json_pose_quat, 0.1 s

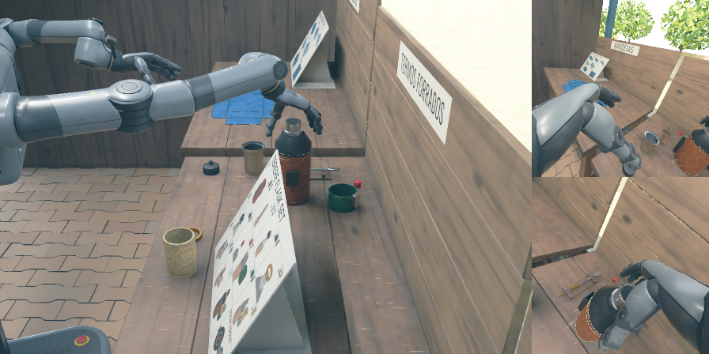R 801 -52 208, 2 9 -100, 100 0 2, 96, tips 17 -18 119, 30 111 121, 6 112 122, -18 111 119. L 512 241 295, 65 -48 -59, -67 -73 -14, 96, tips 17 13 122, 29 -106 123, 6 -107 125, -18 -107 121. Base. Camera 323 -1299 750, 27 85 -46, 95 -31 -1
{"right": {"position": [0.801, -0.052, 0.208], "rotation": [0.025, -0.706, -0.707, -0.038], "gripper": 0.096, "thumb": [0.017, -0.018, 0.119], "index": [0.030, 0.111, 0.121], "middle": [0.006, 0.112, 0.122], "ring": [-0.018, 0.111, 0.119]}, "left": {"position": [0.512, 0.241, 0.295], "rotation": [0.102, 0.819, -0.353, 0.441], "gripper": 0.096, "thumb": [0.017, 0.013, 0.122], "index": [0.029, -0.106, 0.123], "middle": [0.006, -0.107, 0.125], "ring": [-0.018, -0.107, 0.121]}, "base": [0.000, 0.000, 0.000]}

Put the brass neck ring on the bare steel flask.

{"right": {"position": [0.801, -0.054, 0.236], "thumb": [0.017, -0.019, 0.119], "index": [0.030, 0.110, 0.121], "ring": [-0.019, 0.112, 0.119]}}
